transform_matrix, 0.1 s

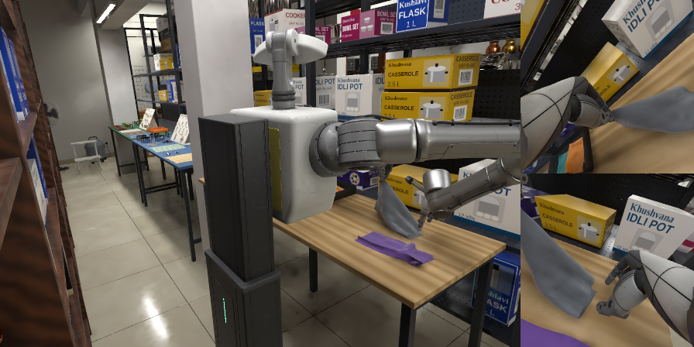R 568 -127 73, 0 36 -93, 100 0 0, 24, tips 14 23 134, 16 79 136, 7 47 80, -11 43 71. L 588 84 178, 0 20 -98, -100 0 0, 0, tips 19 -52 133, 17 -66 135, 7 -49 67, -11 -47 60. Base. Camera -484 -735 597, 50 82 -28, 84 -54 -6
right matrix: 0.000 1.000 -0.001 0.568 0.934 0.001 0.357 -0.127 0.357 -0.001 -0.934 0.073; gripper: 0.024; thumb: 0.014 0.023 0.134; index: 0.016 0.079 0.136; middle: 0.007 0.047 0.080; ring: -0.011 0.043 0.071
left matrix: 0.000 -1.000 0.003 0.588 -0.979 0.000 0.204 0.084 -0.204 -0.003 -0.979 0.178; gripper: 0.000; thumb: 0.019 -0.052 0.133; index: 0.017 -0.066 0.135; middle: 0.007 -0.049 0.067; ring: -0.011 -0.047 0.060
base: 0.000 0.000 0.000

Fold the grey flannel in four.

right matrix: 0.001 1.000 -0.004 0.566 0.910 0.001 0.415 -0.129 0.415 -0.004 -0.910 0.075; thumb: 0.014 0.022 0.134; middle: 0.007 0.047 0.079
left matrix: 0.000 -1.000 -0.001 0.586 -0.964 0.000 0.266 0.077 -0.266 0.001 -0.964 0.203; thumb: 0.021 -0.068 0.126; index: 0.020 -0.050 0.129; middle: 0.007 -0.048 0.068; ring: -0.011 -0.046 0.060
